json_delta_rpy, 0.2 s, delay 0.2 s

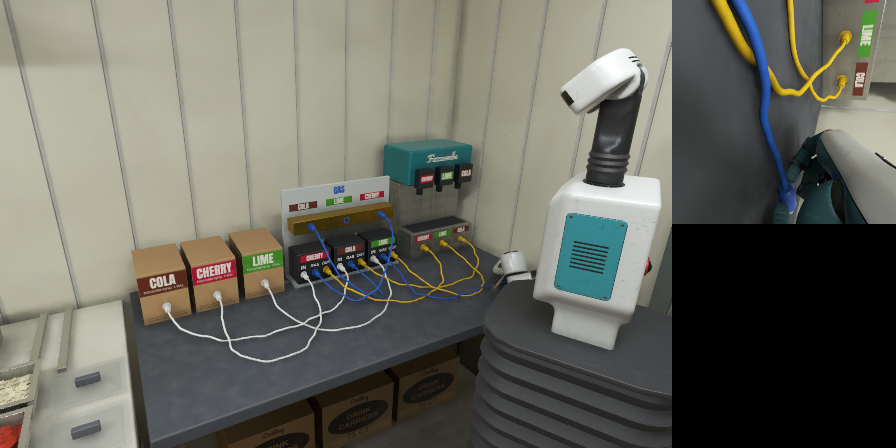R 228 -600 2, -37 -63 -68, 86 -50 -1, 12, tips 17 28 106, 18 65 108, 7 44 74, -10 41 66, -21 39 60. Base. Camera -40 924 753, 53 -77 -35, -82 -57 0

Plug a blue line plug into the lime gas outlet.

{"arm": {"position": {"x": -0.1, "y": 0.4, "z": -0.4}, "rotation": {"roll": 0.1, "pitch": -0.1, "yaw": -0.5}, "grip": 0.04, "index": {"index_x": 0.1, "index_y": -1.4, "index_z": 0.1}}}
